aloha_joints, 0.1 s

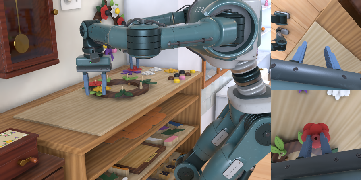R joints 62 82 -70 96 -95 83 -90, 403 -481 83, 0 0 -100, -97 -24 0, 21. L joints 90 42 -90 98 -90 90 -32, 477 181 145, 0 0 -100, 100 2 0, 46. Torso joints 334. Base. Camera 235 1350 492, 9 -96 -28, -100 -8 -4
[1.578, 0.730, -1.568, 1.716, -1.563, 1.575, -0.565, 0.41, 1.090, 1.431, -1.218, 1.682, -1.652, 1.452, -1.570, 0.19, 0.334, 0.000, 0.000, 0.000]

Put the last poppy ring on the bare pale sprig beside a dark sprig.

[1.578, 0.730, -1.568, 1.716, -1.563, 1.575, -0.566, 0.41, 1.190, 1.353, -1.278, 1.716, -1.663, 1.505, -1.588, 0.00, 0.334, 0.000, 0.000, 0.000]
